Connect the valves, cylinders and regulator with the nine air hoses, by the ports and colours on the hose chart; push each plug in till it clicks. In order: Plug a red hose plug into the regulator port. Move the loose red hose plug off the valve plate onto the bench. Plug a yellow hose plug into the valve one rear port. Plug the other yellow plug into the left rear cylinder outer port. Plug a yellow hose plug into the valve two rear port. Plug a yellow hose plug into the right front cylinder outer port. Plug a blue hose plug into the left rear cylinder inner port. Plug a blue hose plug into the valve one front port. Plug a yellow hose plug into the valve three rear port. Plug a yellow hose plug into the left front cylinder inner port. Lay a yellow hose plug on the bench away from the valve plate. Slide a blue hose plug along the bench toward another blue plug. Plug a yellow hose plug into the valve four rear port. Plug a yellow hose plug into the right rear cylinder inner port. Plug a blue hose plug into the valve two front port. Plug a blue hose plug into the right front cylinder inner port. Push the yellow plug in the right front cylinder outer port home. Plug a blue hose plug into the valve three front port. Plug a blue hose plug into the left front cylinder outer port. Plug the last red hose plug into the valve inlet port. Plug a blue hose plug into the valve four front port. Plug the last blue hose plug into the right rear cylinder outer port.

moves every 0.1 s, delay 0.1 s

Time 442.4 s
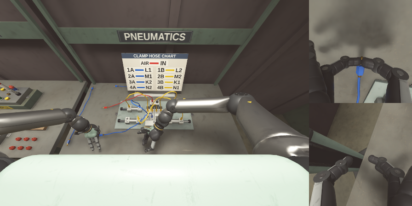C557 R485672278450567444460539583030t500475645i523603629m500523647r477538647e592592306 L400695300506600499483502598000t500510628i523409639m500495630r477409639e364565266 E500557

R448503498e450510507 L545492472507484490500t500497498i500501500m500505497r500499499
R447502503e448506506 L546493471507484489500t500497498i500500499m500504497r500497497
R448500511e447501505 L545493471506485488500i500499499m500505497r500493495
R449498517e446496504 L545493471506485488500t500496497i500497498m500506496
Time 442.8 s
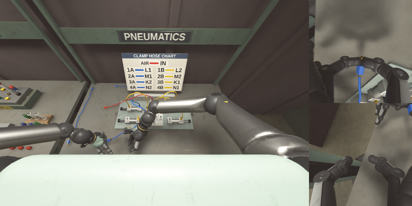C557 R461673278450566444460539583030t500475645i523603629m500523647r477538647e570596310 L419691289519597512460497592000t500510628i523410638m500494630r477410639e361565256 E500557

R451498520e446493501 L544493472505485488500t500494497m500508495
R456498520e448491498 L541494474504486488500i500499500m500509495
R473498512e467494497 L527496483503491492500t500493496m500510494
Re487498499
